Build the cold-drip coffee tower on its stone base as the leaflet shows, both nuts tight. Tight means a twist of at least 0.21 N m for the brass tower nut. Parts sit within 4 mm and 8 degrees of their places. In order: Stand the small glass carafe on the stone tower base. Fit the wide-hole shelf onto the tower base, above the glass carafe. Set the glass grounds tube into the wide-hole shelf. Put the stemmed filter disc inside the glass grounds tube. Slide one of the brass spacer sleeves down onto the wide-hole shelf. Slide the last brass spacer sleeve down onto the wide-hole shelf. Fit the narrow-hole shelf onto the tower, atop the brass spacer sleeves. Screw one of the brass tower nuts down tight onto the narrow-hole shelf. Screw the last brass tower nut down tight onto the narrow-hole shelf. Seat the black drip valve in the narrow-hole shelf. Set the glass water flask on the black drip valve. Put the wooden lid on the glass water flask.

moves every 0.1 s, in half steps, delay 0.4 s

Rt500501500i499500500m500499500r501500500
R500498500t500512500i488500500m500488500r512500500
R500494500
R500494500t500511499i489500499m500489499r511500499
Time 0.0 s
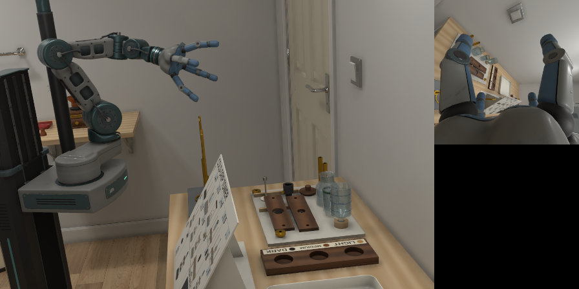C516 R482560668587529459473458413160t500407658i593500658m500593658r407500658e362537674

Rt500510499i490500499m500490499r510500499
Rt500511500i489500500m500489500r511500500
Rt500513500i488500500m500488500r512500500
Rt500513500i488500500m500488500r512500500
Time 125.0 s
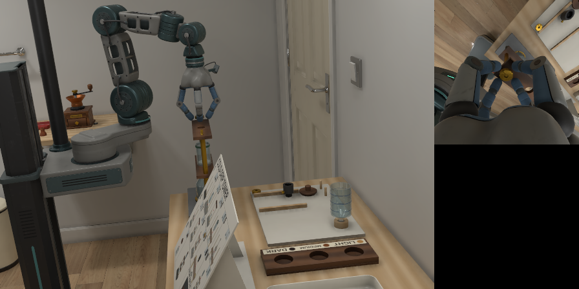C516 R475595664500600501516501401037t500472657i528500657m500528657r472500657e409515688

R500498500502390500500
R500500500502390500500
R500500500500390500500
R500500500500390500500e496502488
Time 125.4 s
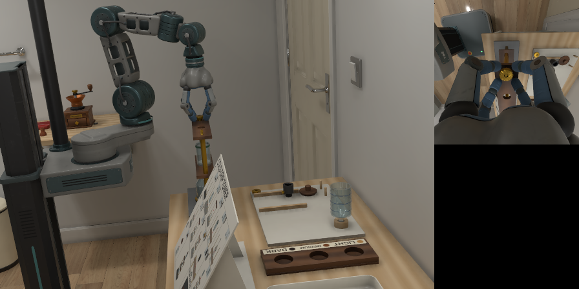C516 R475595664500600500581500441037t500472657i528500657m500528657r472500657e408516686

R500498500500390500500
R500500500500390500500
R500500500500390500500
R500500498500392500500
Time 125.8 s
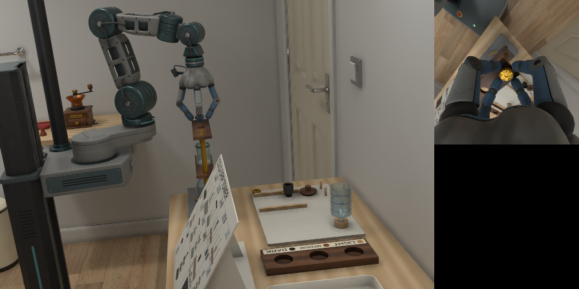C516 R475595664500600500599500517037t500472657i528500657m500528657r472500658e406517682

R500498500500392500500
R500498500500390500500
R500500500502390500500
R500500500502390500500e497502472
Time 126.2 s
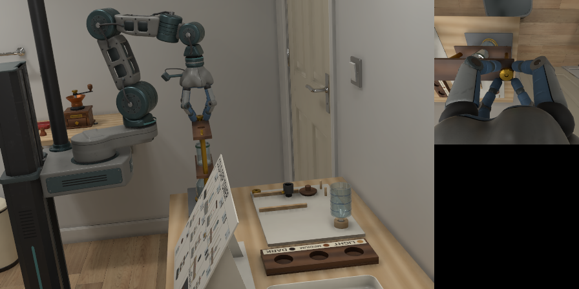C516 R475594664500600500557500582037t500472657i528500657m500528657r472500658e405517678

R500500500500398500500
R500500500500434500500
hold
hold
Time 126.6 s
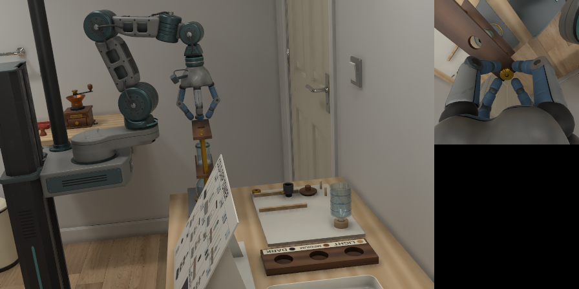C516 R475594664500600500481500598037t500472657i528500657m500528657r472500658e404518672

hold
Rt500505500i496500500m500496500r506500500
R500500500
Rt500505500i496500500m500496500r506500500
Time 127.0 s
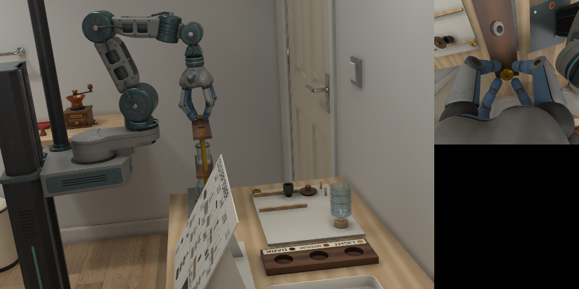C516 R475594664500600500437500578037t500472657i528500657m500528657r472500658e404518668

Rt500505500i496500500m500496500r506500500
Rt500505500i496500500m500496500r506500499
Rt500501500i500500501m500499500r502500499
Rt500506497i491500496m500491496r510500495
